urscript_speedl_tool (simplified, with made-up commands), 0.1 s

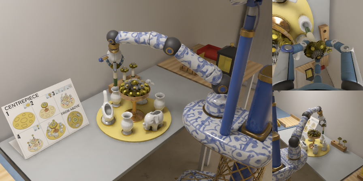R -117 830 1592, 0 92 39, -7 -39 92, 49, tips 0 -32 146, 29 16 146, -28 16 146. Base. Camera 1130, 1 53 85, 100 -1 0

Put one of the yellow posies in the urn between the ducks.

speedl(in_tool([0.002, -0.009, 0.020, 0.00, 0.00, 0.00]), a=5)
rq_move(172)
set_thumb([0.000, 0.000, 0.000])
set_index([0.000, 0.000, 0.000])
set_middle([0.000, 0.000, 0.000])
set_base([0.000, 0.000, 0.00])
